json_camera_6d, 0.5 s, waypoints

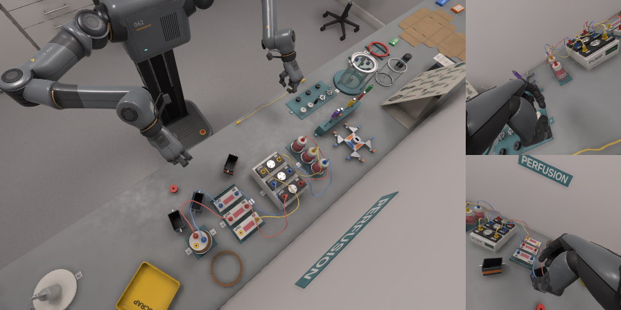R -171 -8 760, 15 26 95, 56 77 -30, 33, tips 17 22 124, 26 71 125, 6 71 125, -13 40 67. L 255 -317 1053, -11 43 90, -70 -68 24, 5, tips 18 -31 106, 25 -61 107, 6 -44 74, -13 -40 66. Base. Camera 1780, 6 -40 -92
{"right": {"position": [-0.171, -0.008, 0.760], "rotation": [0.811, -0.585, 0.029, 0.564, 0.768, -0.302], "gripper": 0.033, "thumb": [0.017, 0.022, 0.124], "index": [0.026, 0.071, 0.125], "middle": [0.006, 0.071, 0.125], "ring": [-0.013, 0.040, 0.067]}, "left": {"position": [0.255, -0.317, 1.053], "rotation": [-0.710, 0.596, -0.374, -0.695, -0.678, 0.239], "gripper": 0.005, "thumb": [0.018, -0.031, 0.106], "index": [0.025, -0.061, 0.107], "middle": [0.006, -0.044, 0.074], "ring": [-0.013, -0.040, 0.066]}, "base": [0.000, 0.000, 0.000]}

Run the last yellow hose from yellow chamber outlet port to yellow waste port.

{"right": {"position": [-0.171, -0.008, 0.760], "rotation": [0.811, -0.584, 0.029, 0.564, 0.768, -0.303], "gripper": 0.033, "thumb": [0.017, 0.022, 0.124], "index": [0.026, 0.072, 0.125], "middle": [0.006, 0.072, 0.125], "ring": [-0.013, 0.040, 0.067]}, "left": {"position": [0.271, -0.370, 1.128], "rotation": [-0.679, 0.654, -0.335, -0.731, -0.645, 0.223], "gripper": 0.009, "thumb": [0.018, -0.028, 0.107], "index": [0.025, -0.064, 0.109], "middle": [0.006, -0.044, 0.075], "ring": [-0.013, -0.040, 0.066]}, "base": [0.000, 0.000, 0.000]}
